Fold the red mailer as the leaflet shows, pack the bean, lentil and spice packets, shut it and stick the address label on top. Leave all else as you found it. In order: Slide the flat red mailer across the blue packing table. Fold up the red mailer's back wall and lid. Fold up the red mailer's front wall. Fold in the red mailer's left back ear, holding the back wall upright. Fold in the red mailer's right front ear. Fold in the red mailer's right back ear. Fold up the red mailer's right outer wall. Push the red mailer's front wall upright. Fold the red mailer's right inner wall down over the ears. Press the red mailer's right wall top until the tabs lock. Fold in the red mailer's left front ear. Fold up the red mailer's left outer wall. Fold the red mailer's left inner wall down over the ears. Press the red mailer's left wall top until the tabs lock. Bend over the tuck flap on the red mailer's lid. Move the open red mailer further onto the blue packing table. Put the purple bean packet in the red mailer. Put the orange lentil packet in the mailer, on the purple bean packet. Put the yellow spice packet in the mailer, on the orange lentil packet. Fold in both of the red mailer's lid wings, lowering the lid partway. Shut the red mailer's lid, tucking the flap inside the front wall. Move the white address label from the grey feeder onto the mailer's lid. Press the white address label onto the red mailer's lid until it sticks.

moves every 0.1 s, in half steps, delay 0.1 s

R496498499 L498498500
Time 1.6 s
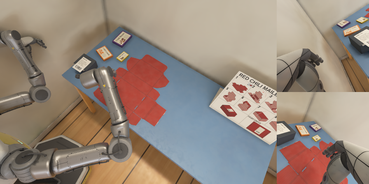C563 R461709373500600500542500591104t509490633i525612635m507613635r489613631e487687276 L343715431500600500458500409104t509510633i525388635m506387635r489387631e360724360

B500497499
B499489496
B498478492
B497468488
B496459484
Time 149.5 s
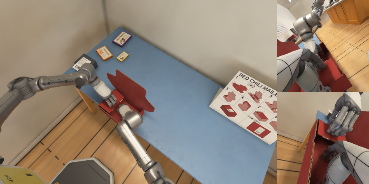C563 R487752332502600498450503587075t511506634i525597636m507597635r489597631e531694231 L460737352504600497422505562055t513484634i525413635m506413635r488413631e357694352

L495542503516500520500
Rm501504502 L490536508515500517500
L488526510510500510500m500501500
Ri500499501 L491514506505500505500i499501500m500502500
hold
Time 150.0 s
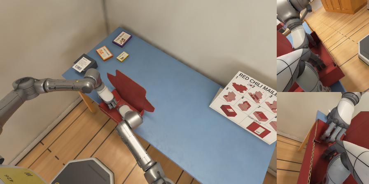C563 R487753332502600498450503587076t511506634i524597635m507597635r489597631e531694231 L458746354490599508422487561054t513484634i525414636m506413636r488413631e360694352

hold
Ri501499500m500504503
Lt500498500r500502500
Rm500503503 L500502502t501495500r500505500
L499504504
L501506504t501496500r500505500
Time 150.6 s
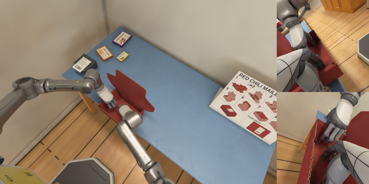C563 R487753332502600498450503587075t511506634i525596635m507597635r489597631e531694231 L457747354489599509422486561051t513481634i525414636m507414636r488416631e360694352

L501506504t501497500r500501500
L501506504t500497501r500499500
L501506504t500497501
L501504504498500500500t499500500i500501500m500502500r501500500
L502504502t500495498i500505499m500503499r500501500
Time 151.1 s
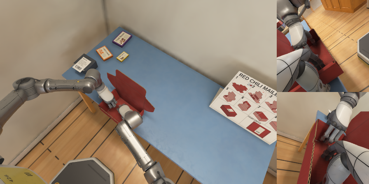C563 R487753333502600498450503587075t511506634i525596635m506597635r489597631e531694232 L458748356489599508422487561046t514477635i525414636m507414636r488417631e360694352

L502506502t500495498
L501506504t500494499i500506499m500504499
L501504504500500498500t500497500i500504500
L501504504t499498500r500501500
L499506504t499498500i500503500m500503500
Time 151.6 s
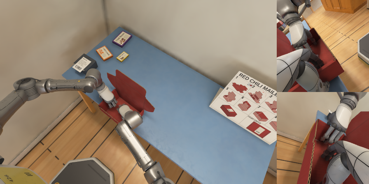C563 R487753333502600498450503587075t511506634i525596635m506597635r489597631e531694232 L458749356490599507422488562036t515471633i525419635m507418635r489418631e361695351

Lt500498500i500504500
Lt500498500m500503500
Lt500498500i499503500r500501500
Lt500498500i499503500m500503500
Ri499499501 Lt499507501i500502500r500503500
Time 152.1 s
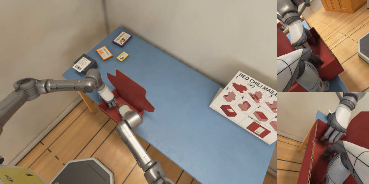C563 R487753333502600498450503587075t511506634i525596635m506597635r489597631e531694231 L458750357490599508422488562031t516468633i525421635m507421635r489419631e361695351

L500502502t499503501i500499500m500499500r500502500
Lt500499501r500505500
L500504502t500497500r500505500
Rm501503502 L498504502t501496500
L498504502t501496500r500499500
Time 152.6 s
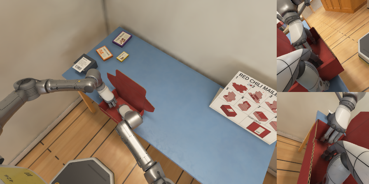C563 R487752332502600498450503586075t511506634i525596636m506597636r489597631e531694231 L458750357491599508422488562033t515469634i525420635m507420635r489423631e361695351

Ri500500499 Lt500497500
Lt500497500
L498502502t500497500
hold
Lt500500499
Lt501483494i499511498m500506499r500503499
Lt504467485i499520495m499511497r500505499
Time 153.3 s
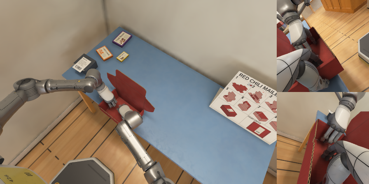C563 R487753333502600498450503587075t511506634i525596635m507597635r489597631e531694232 L458750357491599508422488562030t516465634i525419635m507419635r489421631e361695351

Lt505459479i498526493m499514496r500507499
Lt505461479r500506499
Lt504462480r500506499
Ri500501500 Lt504465481i498518494m500507499r500504499
Ri500503501 Lt502469483i499515495r500503500
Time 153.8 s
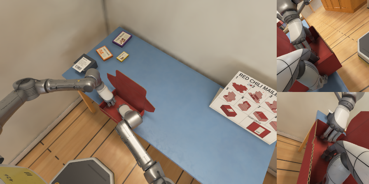C563 R487753333503600498450503587072t511506634i525594635m506594635r489597631e531694232 L457751358490599508422488561004t518453630i524433633m506431632r489429630e360695351

Rm501507503 Lt502468482i499516494m500505499r500503500
Rm501508502 L508498493498500498500t503467482i499517494m500506498
Ri501504500 L508498493497500495500t503466481m500507498r500503500
Rm501508502 L505498495493500492500t502466481r500503500
Rm501509502 L505498495491500492500t502466480
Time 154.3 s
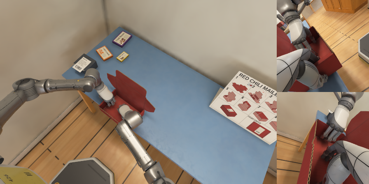C563 R487752332502600498450503587073t511506634i525595636m506595636r489597631e531694231 L457751358492600506422490561004t518453632i524433634m506433633r489432630e359696351

L505498495493500492500t502466480m500506497r500504499
Rm501509501 L505496495494502491500t502467481
Ri500504499 L505496495492502490500t502467481m500507497r500505499
Rm501510501 L505496495492500490500t501467481
L505496495492500490500t501467481r500504499
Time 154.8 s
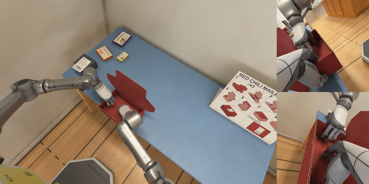C563 R487753332502600498450503587074t511506634i525596635m507595635r489597631e532694231 L457751358500600500422500562003t518453632i524433634m506433633r489433631e356697350

L505496495492500490500t501467481r500502499
Rm501510502 L505496495492500490500t501467481m500507496
Ri500504500 L505494495494500491500t500467481
L505494495494500491500t500468482r500505498
Lt500468482
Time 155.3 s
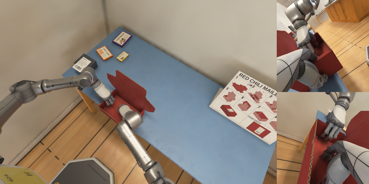C563 R487753332502600498450503587074t511506634i525596635m507596635r489597631e532694231 L457751358508600494422510562003t518453632i525433634m507433633r489432631e354699349

Rm501511502 Lt500468482i498516494
Lt500468482
Lt499468482r500506498
L508496493500500500500t499468482
L508498493504500503500t499468482
Rm501512502 L510500492507500508500t499468482r501505498
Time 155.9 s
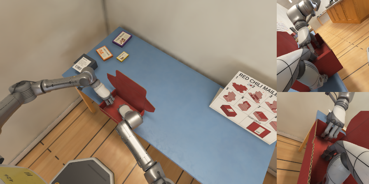C563 R487753332502600498450503587074t511506634i525597635m507596635r489597631e532694231 L457751358508600494422510562003t518453632i524434634m507433633r488433631e354699349

L510504492507498508500t499469483
L510506492507498508500t498469483
Ri501503501 L510510492506500509500t498468483i498515494r500505498
L510512492506500509500t498468482
Rm501512502 Lt505465479i498517493m499505499r500504499
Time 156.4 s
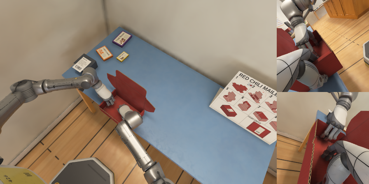C563 R487752332503600498450503587075t511506634i525597636m506597635r489597631e531694231 L457751358499600501421499561003t518454632i524434634m507434632r489434630e357697350

Ri501503500 Lt505464479
Lt505464479
Lt505465479
L508510493t503476488i499511496m500503499r500502500
Ri501503499 L508508493498500498500t500494498i500503499m500501500r500501500
L508504493496500497500t500501500i500499500m500499500r500499500
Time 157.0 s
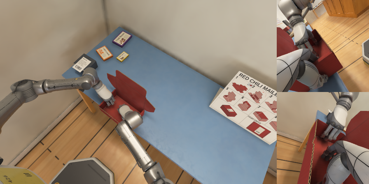C563 R487752332502600498450503587075t511506634i525596636m507597635r489597631e531694231 L457751358499600501421499561004t518455632i524434634m506434633r489434630e357697350

L505500495496500497500
L503496496496500497500t500498499i500498500m500498500r500498500
L500492498497500495500t501497499i500498500m500498500r500498500
L500484500t500499498i500496500m500496500r500496500
Ri500501500 L502464498t499506499i500493501m500493501r500494500
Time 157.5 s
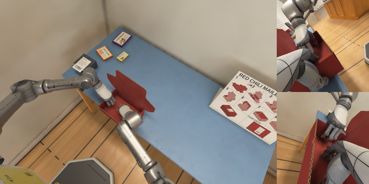C563 R487753332503600498450503587076t511506634i525598635m507597635r489597631e531694231 L457749357502600498421503561012t517459633i524432633m506431633r489431630e356697350

Ri501500500 L502446498t498512500i501493502m500494502r500495501
Ri500499500 L502440498502500502500t498514501r500498501
L500440500t498509502i501499501
L500442500502500502500t499503501i500501500m500501501
Rm500511503 L496450501501500504500t500499501i500502500
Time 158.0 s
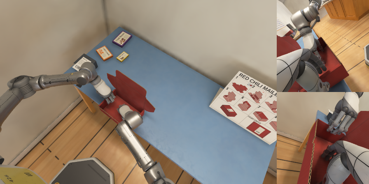C563 R487753332503600498450503587076t511506634i525598635m507597635r489597631e531694231 L458734357501600500421501561032t515474634i525425635m506425635r489427631e355690354

Ri499498501 L480470510t500498500m500502501
L468490516
L477500512
Ri500498500 Lr500499500
Ri500498500
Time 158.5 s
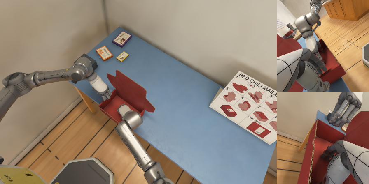C563 R487752332502600498450503587075t511506634i525597636m506596635r489597631e531694231 L453730359500600500421500561029t515472634i525427635m506427636r489427631e352688355

hold
hold
Rm500512502 L500506500
L500512500
Rm500513502 L500516500
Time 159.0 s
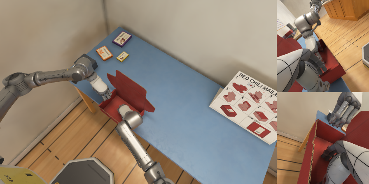C563 R487752332502600498450503587074t511506634i525597636m506596635r489597631e531694231 L453731359500600500421500562029t515472634i525427635m506427636r489426631e352688354

L500518500
L500520500
Ri500498500 L500526502
Rm501512502 L497532504i500498501m501498500
L497536504i500497501m501497501
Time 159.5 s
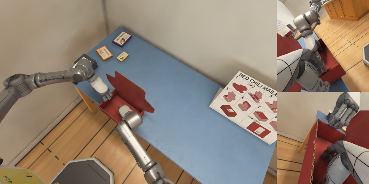C563 R487752332503600498450503587075t511506634i525596636m506598635r489597631e531694232 L454733359501600499421501562026t515472634i525429634m506429634r489426631e352689354

Ri500498500 Li500496502m501496502
L495534505i500495502m500495502
Ri500498500m502510502 Li499494503m500494503
Ri500498500 Li499493503m500493503
hold
Ri500499500 Li499492503m500492503
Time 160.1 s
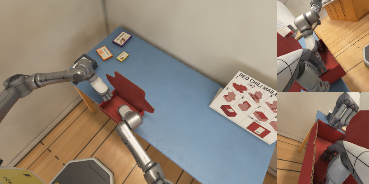C563 R487752332503600498450503587075t511506634i525595635m506598635r489597631e531694232 L454733359502600498421502562026t515472634i525430634m506429634r489426631e353690354

Li499491503
Rm502510502 Lm501492503
Rm502509502 Li500491503m501492503
Ri499500500 Li500490503
L497532504t500503500i500488503m501490503r500498500
L495518503t499506500i499483503m500485503r500495500
Ri500501500 L497504504t499509500i499478502m500481502r500491500e497490505
L500490502t498510500i499473500m500485500r500490500
